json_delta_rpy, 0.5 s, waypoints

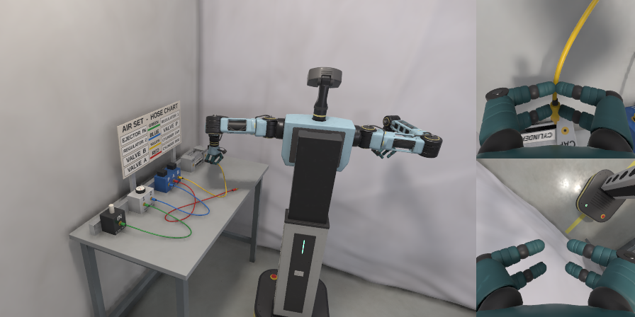R 319 -409 240, 0 0 -100, -50 87 0, 26, tips 19 -21 109, 19 22 109, -19 21 109, -19 -21 109. L 289 571 84, -1 -1 -100, -90 43 0, 0, tips 19 7 107, 19 -7 107, -19 -11 107, -19 11 107. Base. Camera -1480 145 971, 90 14 -42, 17 -98 4

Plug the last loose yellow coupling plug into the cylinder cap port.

{"right": {"position": {"x": 0.3, "y": 0.2, "z": 0.0}, "rotation": {"roll": 0.2, "pitch": 0.0, "yaw": 0.0}, "grip": 0.24, "thumb": {"thumb_x": 0.0, "thumb_y": -0.7, "thumb_z": 0.1}, "index": {"index_x": 0.0, "index_y": -0.1, "index_z": 0.1}, "middle": {"middle_x": 0.0, "middle_y": -0.1, "middle_z": 0.1}, "ring": {"ring_x": 0.0, "ring_y": 0.1, "ring_z": 0.1}}, "left": {"position": {"x": 23.7, "y": 64.3, "z": -50.9}, "rotation": {"roll": 0.6, "pitch": -0.3, "yaw": 12.8}, "thumb": {"thumb_x": 0.3, "thumb_y": -11.9, "thumb_z": -10.2}, "index": {"index_x": 0.0, "index_y": 17.6, "index_z": -18.5}, "middle": {"middle_x": 0.0, "middle_y": 18.7, "middle_z": -17.5}, "ring": {"ring_x": 0.0, "ring_y": -18.3, "ring_z": -17.2}}}
